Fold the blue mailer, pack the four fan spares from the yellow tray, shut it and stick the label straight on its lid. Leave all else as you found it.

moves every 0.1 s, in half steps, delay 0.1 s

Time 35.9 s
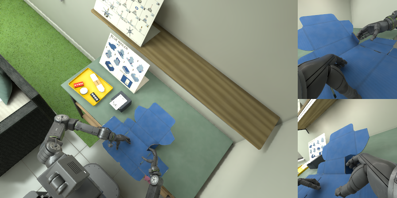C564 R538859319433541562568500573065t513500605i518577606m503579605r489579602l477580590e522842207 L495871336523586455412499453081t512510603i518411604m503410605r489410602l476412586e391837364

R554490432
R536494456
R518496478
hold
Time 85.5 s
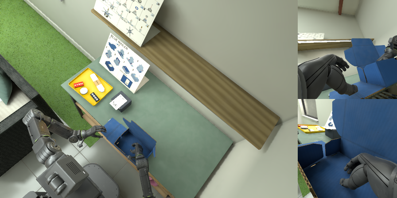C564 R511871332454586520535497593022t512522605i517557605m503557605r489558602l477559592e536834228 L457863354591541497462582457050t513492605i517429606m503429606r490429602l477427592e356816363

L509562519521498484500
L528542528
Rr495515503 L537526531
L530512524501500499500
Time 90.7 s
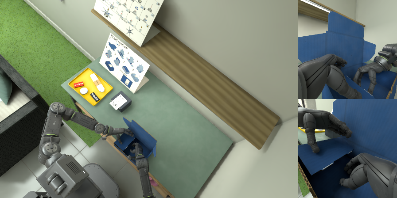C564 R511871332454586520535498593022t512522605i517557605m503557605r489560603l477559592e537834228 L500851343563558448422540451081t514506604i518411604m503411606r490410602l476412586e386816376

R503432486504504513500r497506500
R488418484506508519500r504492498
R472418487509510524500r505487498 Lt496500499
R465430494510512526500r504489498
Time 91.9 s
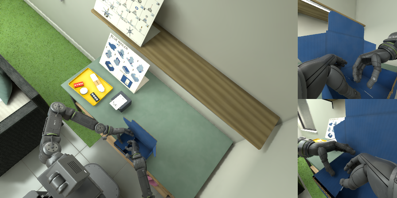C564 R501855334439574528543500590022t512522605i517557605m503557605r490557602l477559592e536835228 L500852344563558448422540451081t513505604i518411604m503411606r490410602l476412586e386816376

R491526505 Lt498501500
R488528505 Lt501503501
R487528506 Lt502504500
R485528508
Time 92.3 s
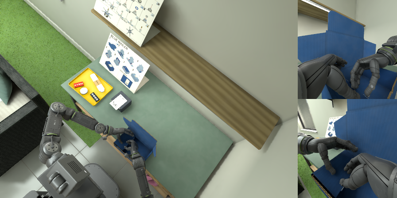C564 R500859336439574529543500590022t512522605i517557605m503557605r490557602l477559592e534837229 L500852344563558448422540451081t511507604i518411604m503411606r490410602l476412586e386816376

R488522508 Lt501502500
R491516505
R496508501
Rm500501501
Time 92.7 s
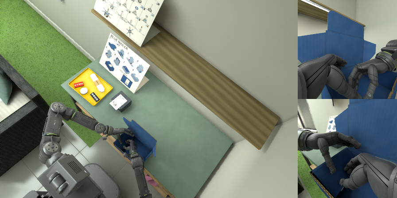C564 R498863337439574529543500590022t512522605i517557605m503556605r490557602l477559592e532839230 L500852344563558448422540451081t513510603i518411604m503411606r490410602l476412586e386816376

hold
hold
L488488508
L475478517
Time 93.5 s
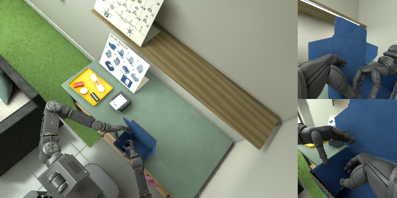C564 R498863337439574529543500590022t512522605i517557605m503556605r490557602l477559592e532839230 L495848348562558447422537449081t513510603i518411604m503411606r490410602l476412586e381812377

L454512539465482527500e482430513
L457522539463480528500e488438511
L463542531468472527500e501454510
L474562521476466524500
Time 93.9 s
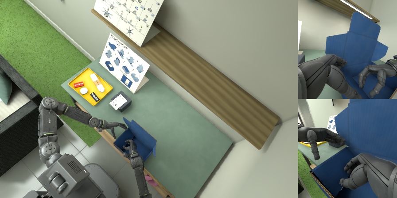C564 R498863337439574529543500590022t512522605i517557605m504556605r490557602l477559592e532840230 L488850354560556442424516437081t513510603i518411604m503411606r490410602l476412586e377803378

Rm500502501 L485570508483464520500
L494566500489468515500
L503550489494478511500
L511532482497486506500
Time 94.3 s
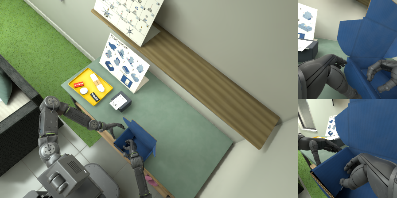C564 R498863337439574529543500590022t512522605i517557605m504556605r490557602l477559592e532840230 L486861356564557448437501422081t513510603i518411604m503411606r490410602l476412586e381802380

L512516484
L508506488
hold
Rm499502500
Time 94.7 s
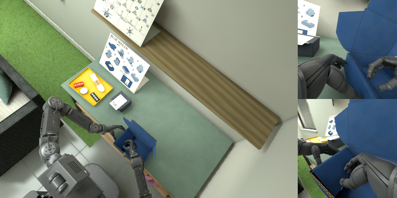C564 R498863337440574529543500590022t512522605i517557605m504556605r490557602l477559592e532840230 L487863354565557450439500421081t512510603i518411604m503411606r490410602l476412586e383803380

hold
hold
Rm500502501
hold
L497498497
Lt501501500
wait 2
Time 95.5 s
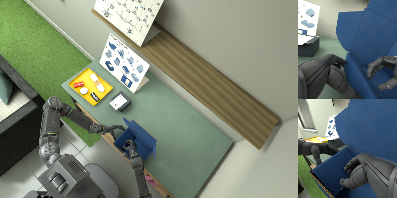C564 R498863337439574529543500590022t512522605i517557605m503557605r490557602l477559592e532840230 L487863354565557450439500421081t512510603i518411604m503411606r490410602l476412586e383803380

hold
R490508507
R484516515500498500500
R482524522500492500500
R486526526500484500500
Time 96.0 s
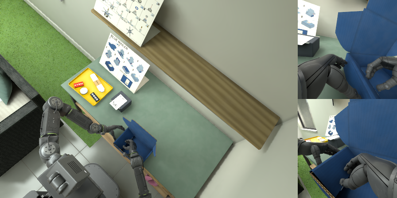C564 R497864338439574529543500590022t512522605i517556605m503557605r490557602l477559592e532840231 L487863354565557450439500421081t512511603i518411604m503411606r490410602l476412586e383803380

R489524526501482499500m500499500 Lt502500500
R489518526501482499500 L500500497
R486508523i501504501 Lt502499500
R481498520500492500500m500499499
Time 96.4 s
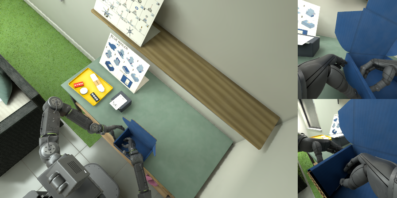C564 R495868342437574524535500594021t512522605i517554605m503558606r490557602l477559592e532841236 L487863354565557450439500421081t512511603i518411604m503411606r490410602l476412586e383803380

R476490519i501506501
R474488519 Lt503499501
R472486520i501510502 Li502500500
R469488520i502512504 Lt505498501
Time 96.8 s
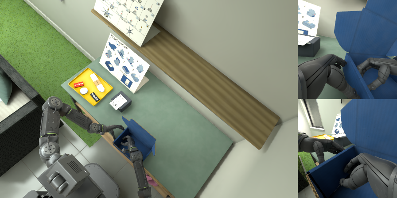C564 R493868345437575521532500595018t512522605i517550603m503557605r490557602l477559592e531841240 L486863354565557450440500420081t510512602i516411604m503411606r490410602l476412586e382803380

R472492517i502515505 Lt506497502
R475496514i502518505 Lt507496502
R483504511i503519504 Lt508495502i504500500
R487510506i503520503 Lt508495502
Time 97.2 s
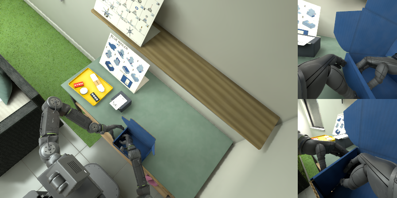C564 R490867347437575521532500595018t512522605i517549604m503557605r490557602l477559592e530842243 L486863355565557450439500420081t510513602i516410604m503411606r490410602l476412586e382803380

R487516504i504521503e495502507 Lt509495502i505501501
R489520502i504523504
Ri504525504 Lt510495502i505502501
Ri504527503 Lt510494502i506502501
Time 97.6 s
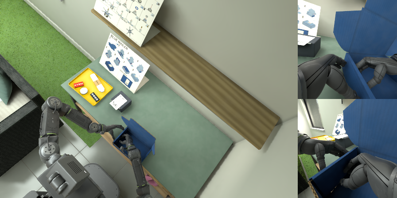C564 R490868348437574522532499595018t512522605i517549603m503557605r490557602l477559592e530842243 L486863355565557450439499421081t510512602i516410604m503411606r490410602l476412586e382803380

R487510504i504528503 Lt511494502i506503501
Ri504529503 L509500489i506503501
Ri504530503
Ri504532502 Lt511493502i506504501
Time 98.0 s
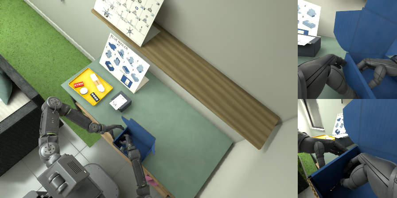C564 R490869348437574522532499595018t512522605i518550603m503557605r490557602l477559592e530842243 L486863355565557450439499420081t511512603i516409603m503411606r490410602l476412586e382803380

Ri504531501 Lt512493502
Ri504532501 Li506506502
Ri504532501 Lt513493503i506508503
Ri505533500 Li506510503
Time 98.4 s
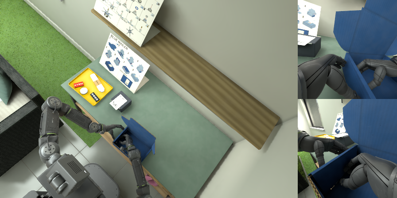C564 R490869347437575522532500595020t512522605i517553605m503557605r490557602l477559592e530842243 L486863355565557450439499421081t510511603i517408603m503411606r490410602l476412586e382803380

Lt514493502i506512503
R490502507i505533500 L512500486i506513504
R502502511500500500500i505533500 L523500493501502499500t515493502i506515504
R518502519500502500500 L540500502501504499500i506516504
R534502526500504500500i506533499 L552500509501506499500t515492502
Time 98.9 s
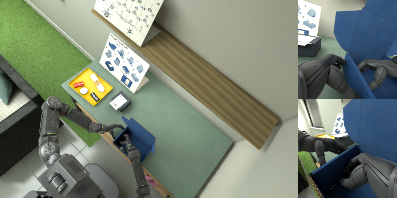C564 R491869347437575521532500595020t512522605i517554605m503557605r490557602l477559592e530842243 L486863356565558450439500420081t511512603i517409603m503411606r490410602l476412586e382803380

R541502530 L559500514
R544500530501504501500 L562498514499506499500e560494510
R543500529501504501500 L560498513t513492502e566486510
R544500528501504501500 L559498514500506500500t513492502e569488507
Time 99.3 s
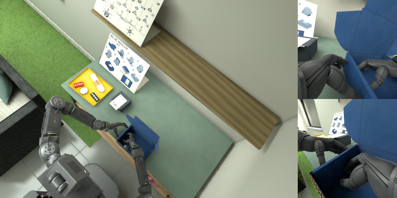C564 R498869351438575523534500594022t512522605i518556605m503557605r490557602l477559592e531840245 L493863360564558449437500422081t512510603i519411604m503411606r490410602l476412586e388802381

R544500528500504500500 L559498514e562488506
R545498529500504500500i506528499 L557498515501506499500e559494503
R544498528500504500500 L556498514t512495501i502513503e558496501
R530504521i505524500 L542500508500504500500
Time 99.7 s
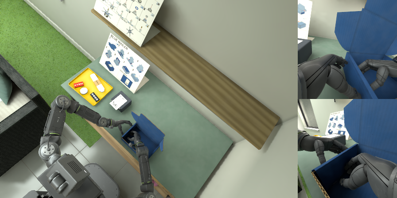C564 R506869355438575524537500593024t512522605i518561605m503557605r490557602l477559592e533838247 L501863364562557447435500424081t513507604i520413604m503411606r490410602l476412586e396800382

R515508513i505522500 Lt511498501
R503512506i504520500 L515500492t510499500i501511503
R496514504i504517500 Lt510500500
R494514503i503516500 L502500493t510501499i501510502
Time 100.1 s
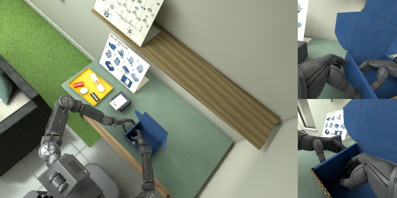C564 R511870357438575525538500592026t512522605i519564606m503557605r490557602l477559592e533837249 L505863367562558447434500424080t513505605i519415605m503411606r490410602l476412586e400800382

Ri503514500 L497500497t509502499
Ri503512500 Lt509503499
Ri503511500 L499500499t508503499i501506501
Ri502509500r498501500l498501500 Lt506503499i500504501
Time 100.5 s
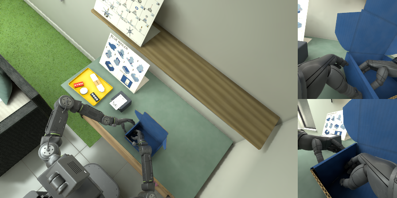C564 R511870357439575526538499592026t512522605i519564607m503557605r491556602l478558591e533837249 L505863367562558446434500425080t516507604i519419606m503411606r490410602l476412586e400800382

Ri502508500 Lt504503499
Ri501506500r498502501l497502501 L502500496t503503499
Ri502503500 Lt501502499i500501500
Ri501502500r498504502 Lt500501499i500499500
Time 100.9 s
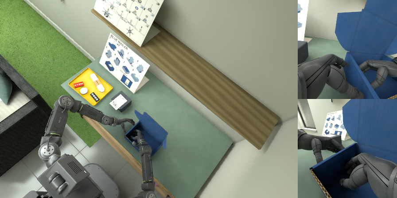C564 R511870357439575526538499592026t512522605i518565607m503557605r490555601l479558591e533837249 L505863367562557446434500425081t519510603i518421607m503411606r490410602l476412586e400800382

Ri501500500l496501500 Lt499501499i500498499
Ri501499499r498505502l495501500 Li501498499
Ri501498499r498506503 Li501498499
Ri501496499 Lt499500500i501498500
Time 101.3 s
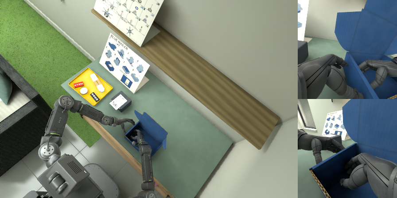C564 R511870357439575526538499592025t512522605i518564606m503557605r490554601l478559592e533837249 L505863367562557446434500425081t517511602i517419606m503411606r490410602l476412586e400800382

Ri500496500r498507503 Lt498499500i501498500
Ri500496500r498508503l495501500
Ri499496500 Lt499499501
Rr498509503 Lt499500501i501498499
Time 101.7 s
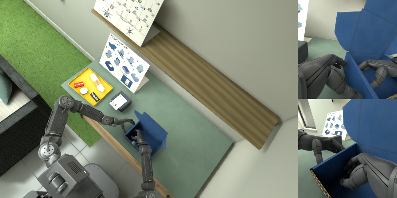C564 R511870357439575526538499593023t512522605i519559606m503557605r489554601l478559591e533837250 L505863367562557446434500425081t516510602i517418606m503411606r490410602l476412586e400800382

hold
Rr499510504l496500501
Rr499511504 Lt498500500i501499500
L501492510500500500500
Rr499510503 L497482527500498500500i501500500
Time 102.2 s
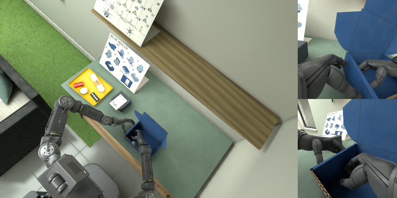C564 R511870357439575526538499593022t512522605i518557606m503557605r490556602l477559592e533837250 L505863367562557446434500425081t514510603i517417606m503411606r490410602l476412586e400800382

L501474545492492500500
L507470558482486501500i500496499e500478503
Rl496499500 L515470564470480500500i500494499e510480502
Rr498510502 L524470565463478501500e518480502
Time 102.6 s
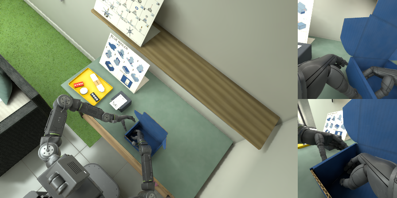C564 R511870357439575526538499593022t512522605i518557606m503557605r490556602l478559592e533837249 L505859373564555446438496422081t513510603i518415605m503411606r490410602l476412586e399798382

Rr498511502 L537478547458484498500e520512498
Rl495499500 L553484525458494492500
L560494497464506490500
L561502477472516487500
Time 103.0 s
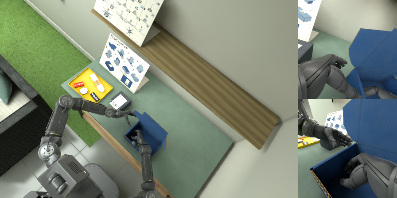C564 R511870357439575526538499593022t512522605i518557606m503557605r490557602l477560592e533837249 L512855380569541440443479421081t513510603i518411604m503411606r490410602l476412586e402799382

Rl496498500 L554508464482522489500
L547510460488524490500
Rr497511502l496498500 L536514465493520490500
L521520475499514490500
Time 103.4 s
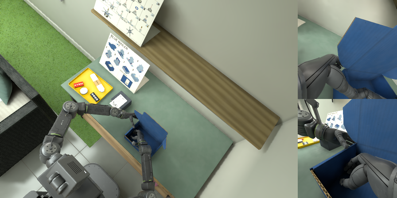C564 R511870357439575526538499593022t512522605i518557606m503557605r490557602l477559592e533837249 L520856374563530428433474430081t513510603i518411604m503411606r490410602l476412586e406814378

Rl496497500 L510524488503506492500
Rl496497500 L503526494506502492500
L501528499507500493500
Rl496497500 L500530500507500493500t497500500
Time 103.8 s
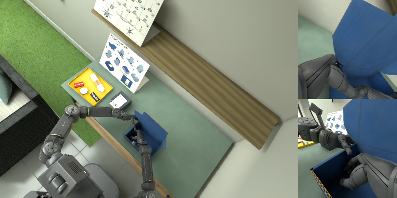C564 R511870357439575526538499593022t512522605i518557606m503557605r489557602l477559592e533837250 L522859372561528426429478433081t517511603i518411604m503411606r490410602l476412586e409822374

Rl496497500 L500526500506500495500t493499500
Rr498510503l495497500 Lt490497501
L500516497
Lt483496502
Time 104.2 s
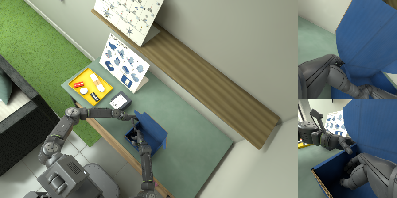C564 R511870357439575526538499593022t512522605i518557606m503557605r489558602l477557592e533837250 L522861373561529426428481433081t528514602i518411604m503411606r490410602l476412586e409825372

Rl495499500 Lt481494502
Rl494499500 Lt479493502
L500506497t480490503i500504501m500504500r500504500l500503502
Rr499509502l495500500 L501490501497500503500t485487503i500509501m500509500r500509500l500507504
L494476511495500507500t486486502i500513500m500511499r500511500l500509504e496462520
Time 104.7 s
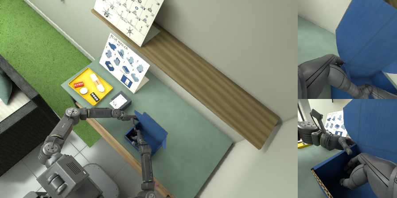C564 R511870357439575526538499593022t512522605i518557606m503557605r489558602l476556592e533837250 L522861372561529426428480433081t526513602i518412605m503411606r490411602l476413586e410825372

L477468532501502510500t488485502i500511500m500511500r500511500l501510504e486448526
Rl494501501 L456468553509506510500t493494501i499500500m500501500r500506500l500504502e473446527
L437470571518510511500t497484500i499505500m500504500r500506500l500504501
Rl494502501 L430468577526512511500t499471497i499514500m500507500
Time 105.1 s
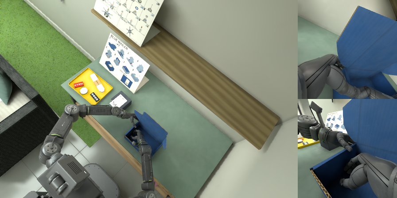C564 R511870357439575526538499593022t512522605i518557606m503557605r490557602l477556592e533837250 L520858376559532426429477434062t515499605i518425605m503423605r490424602l477423591e408818376

Rr498509502 L434450573535514512500t502459491i500522498m500512499
Rl494503500 L442430567541514512500t499506500i501499500m500503500r500502500l500501500
L449416557543514512500i501490500r500501500
Rl494504500 L463414542541512512500t498524503
